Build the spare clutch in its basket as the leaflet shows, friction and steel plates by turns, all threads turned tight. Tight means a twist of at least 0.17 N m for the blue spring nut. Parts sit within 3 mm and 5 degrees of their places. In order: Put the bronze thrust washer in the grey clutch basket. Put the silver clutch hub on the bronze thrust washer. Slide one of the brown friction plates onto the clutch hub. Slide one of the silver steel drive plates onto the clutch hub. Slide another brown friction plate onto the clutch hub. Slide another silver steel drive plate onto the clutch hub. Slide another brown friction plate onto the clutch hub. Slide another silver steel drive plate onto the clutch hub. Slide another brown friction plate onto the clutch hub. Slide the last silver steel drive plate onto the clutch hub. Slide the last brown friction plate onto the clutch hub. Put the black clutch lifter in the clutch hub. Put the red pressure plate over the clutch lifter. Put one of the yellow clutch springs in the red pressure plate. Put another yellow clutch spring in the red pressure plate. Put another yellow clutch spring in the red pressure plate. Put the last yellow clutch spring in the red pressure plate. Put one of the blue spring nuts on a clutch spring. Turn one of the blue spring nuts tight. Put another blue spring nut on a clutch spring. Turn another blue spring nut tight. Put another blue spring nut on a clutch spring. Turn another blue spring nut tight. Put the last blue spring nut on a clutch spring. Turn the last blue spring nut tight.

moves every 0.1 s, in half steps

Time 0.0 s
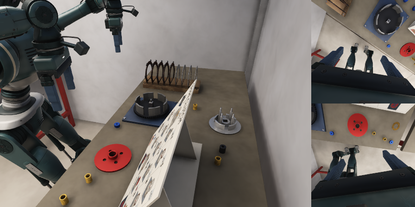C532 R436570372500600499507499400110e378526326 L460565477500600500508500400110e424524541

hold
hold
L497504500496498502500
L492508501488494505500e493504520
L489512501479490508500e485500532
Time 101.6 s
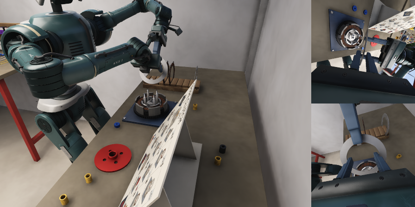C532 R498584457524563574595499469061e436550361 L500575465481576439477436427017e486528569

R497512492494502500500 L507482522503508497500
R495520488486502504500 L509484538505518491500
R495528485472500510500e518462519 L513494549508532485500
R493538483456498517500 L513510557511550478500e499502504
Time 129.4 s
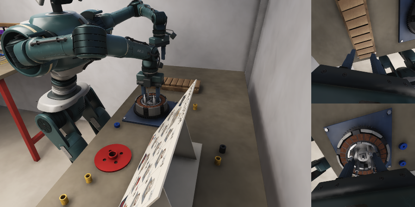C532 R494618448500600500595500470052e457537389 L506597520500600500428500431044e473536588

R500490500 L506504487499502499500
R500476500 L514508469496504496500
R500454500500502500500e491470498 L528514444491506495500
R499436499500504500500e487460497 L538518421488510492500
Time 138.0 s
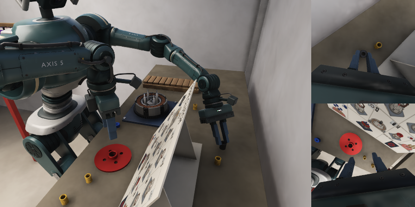C532 R467592361500600500545500411052e414526309 L558624383520582446406500466021e506563472

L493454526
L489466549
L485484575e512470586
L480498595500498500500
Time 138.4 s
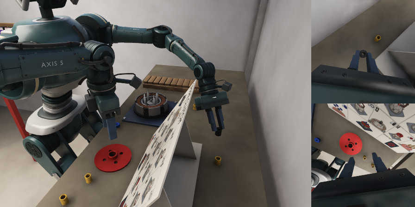C532 R467592361500600500545500411052e414526309 L555619395520582446406500465021e508556485

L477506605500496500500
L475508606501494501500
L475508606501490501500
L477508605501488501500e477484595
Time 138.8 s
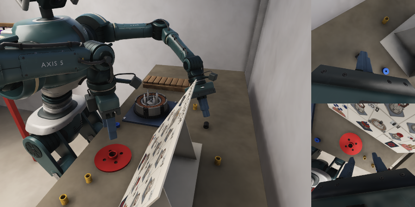C532 R467592361500600500545500411052e414526309 L550620418524582448409501459000e506553508

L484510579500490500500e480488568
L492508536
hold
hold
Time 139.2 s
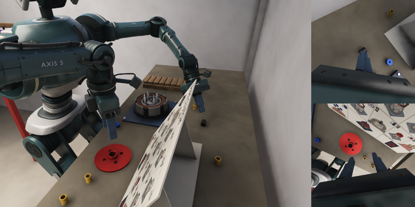C532 R467592361500600500545500411052e414526309 L548621425525582448410501457000e503552518

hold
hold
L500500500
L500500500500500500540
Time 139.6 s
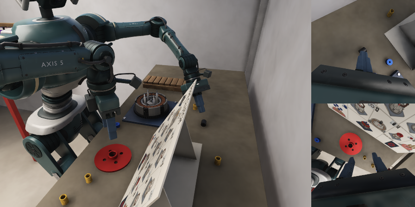C532 R467592361500600500545500411052e414526309 L548621425525582448410501457000e504552517

L500502500500506500540
L501502499497514500539
L504504496497526500500
L507508493496540499500
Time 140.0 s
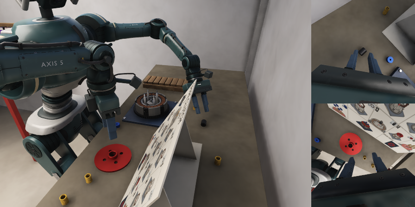C532 R467592361500600500545500411052e414526309 L549622425518581444405500470034e503554518

L507510493494552500500
L508510494492560501500
L507510493492558501500
L505510494493552499500
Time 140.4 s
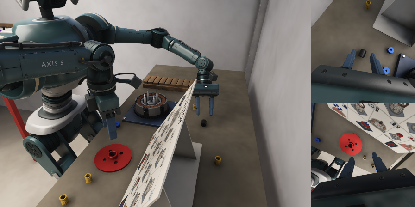C532 R467592361500600500545500411052e414526309 L551624424492578438401498511042e504564512

L504506496494540498500
L503504497497526497500
L501502499499514499500
hold
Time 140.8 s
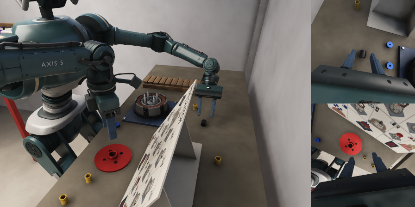C532 R467592361500600500545500411052e414526309 L551625423482576438404500528042e505568505

hold
hold
L498506496
L495510493e501500496
L494518489e502502491
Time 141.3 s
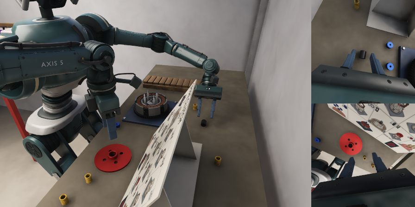C532 R467592361500600500545500411052e414526309 L550626422482577438404500528042e505568505

L493524486500502500500
L495528490
L498526496
L500520500
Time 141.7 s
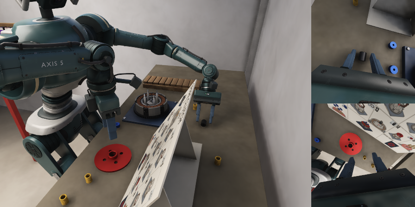C532 R467592361500600500545500411052e414526309 L549631420481577438404500529042e505570502

L500514500
hold
hold
hold
L500500500500500500460
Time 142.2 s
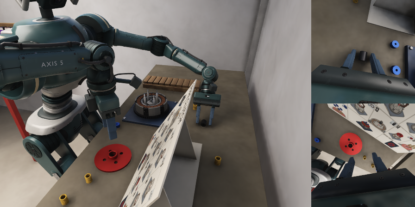C532 R467592361500600500545500411052e414526309 L549633420482577438404500529042e505571502

L500500500500500500460
L500500500500500500460
hold
hold
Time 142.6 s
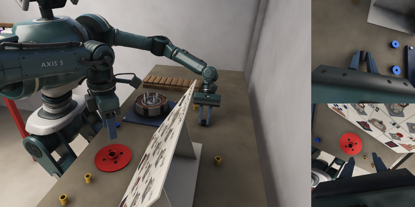C532 R467592361500600500545500411052e414526309 L550633420482577438404500529020e505571502

hold
L499496501
L499488501
L500478503503502497500
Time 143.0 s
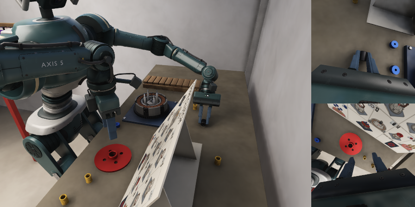C532 R467592361500600500545500411052e414526309 L549632420482577438404500529020e505571502

L502470504509504492500
L501472508519510485500
L501482514531516474500e510448495
L501494520540520466500e509440490
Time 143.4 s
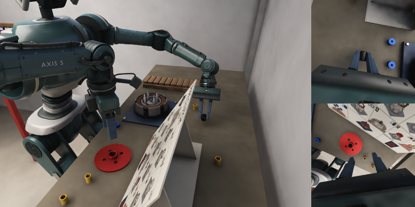C532 R467592361500600500545500411052e414526309 L549627422487586451407506536020e507563503

L501500523547524459500
L502502525551526457500
L503500527551526457500
L504500525550526459500
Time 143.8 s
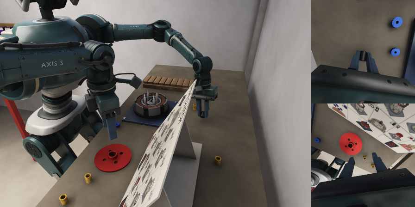C532 R467592361500600500545500411052e414526309 L550627428510598486419516557020e508552497

L506498524551526457500e500454455
L506494524551526457500
L506492524551526457500
L506494524550524459500
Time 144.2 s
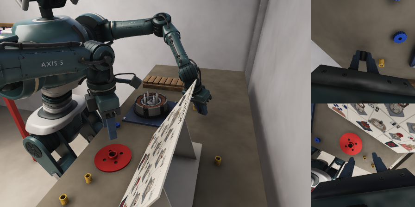C532 R467592361500600500545500411052e414526309 L551626433541590518438513577020e508544487

L503492524549524460500e497502455
L500494524542520465500e498514475
L496504526531516474500e501524490
L494516522519510485500e503534503
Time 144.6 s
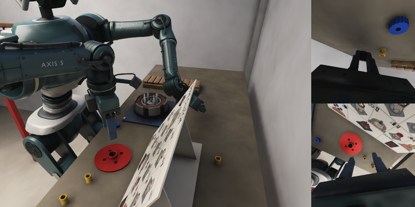C532 R467592361500600500545500411052e414526309 L551626438565568534452502588020e508546481

L495524514508504494500e504542511
L496528507e502534510
L499522504e500524503
L499512501
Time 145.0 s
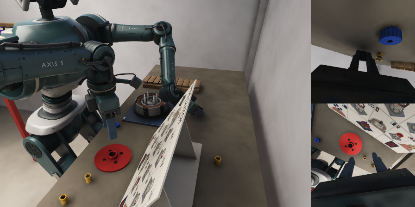C532 R467592361500600500545500411052e414526309 L550631440568565535454500589020e508553482

hold
hold
hold
L500500500
L500504500
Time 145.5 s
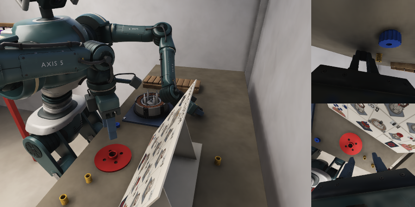C532 R467592361500600500545500411052e414526309 L550632440567565535454500589020e508553482

L500506500
L500508500
L500510500
L500510500
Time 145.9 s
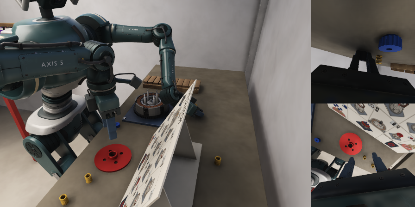C532 R467592361500600500545500411052e414526309 L550633440568565535454500589020e508554482

L500500500
hold
L500500500500500500500
hold
hold
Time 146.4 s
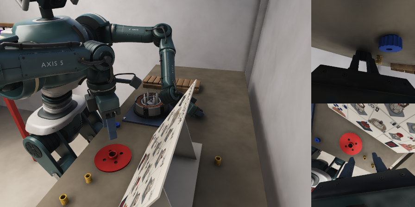C532 R467592361500600500545500411052e414526309 L550633440568565535454500589020e508554482

hold
L500500500500500500524
L499500499
hold
hold
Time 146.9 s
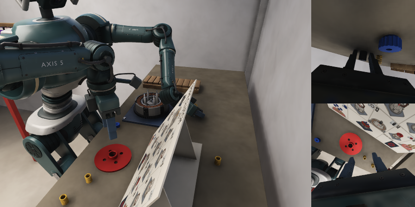C532 R467592361500600500545500411052e414526309 L550633440568565535454500589038e508554482

hold
hold
hold
L500496500
L499488499
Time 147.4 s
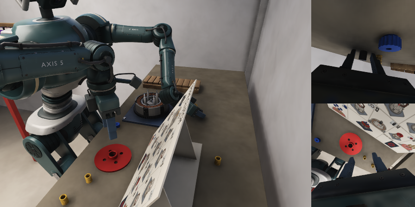C532 R467592361500600500545500411052e414526309 L550632440568565535454500589044e508554482

L494476498
L490466496499498501500
L493464496492492506500
L494468498484482512500
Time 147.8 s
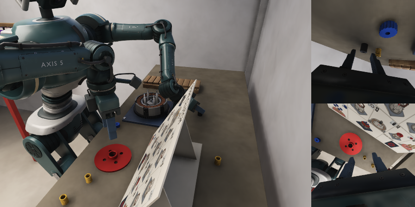C532 R467592361500600500545500411052e414526309 L548626439564568535450502587044e508551484

L496480502476472521500
L500492503468464527500
L503498503464460532500
L503498503462460533500
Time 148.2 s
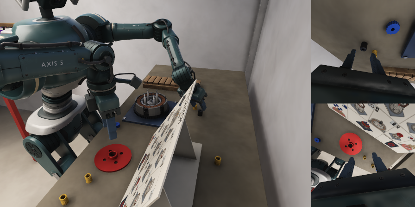C532 R467592361500600500545500411052e414526309 L548623440539587530428508569044e509550490

L503498503461458532500
L503498500461458532500e499512531
L504498498464460532500
L503496497466464529500
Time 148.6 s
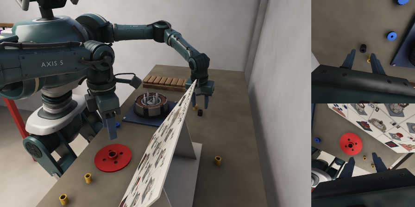C532 R467592361500600500545500411052e414526309 L549623440510599511409504541044e508553497

L503496500473472521500
L501498501482482514500
L500500500492492506500
hold
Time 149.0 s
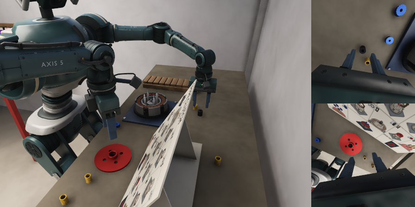C532 R467592361500600500545500411052e414526309 L549622440500600500405500530044e508556501

L499500499500500500500
L500500500
hold
L501508501
L501516501
L501528501
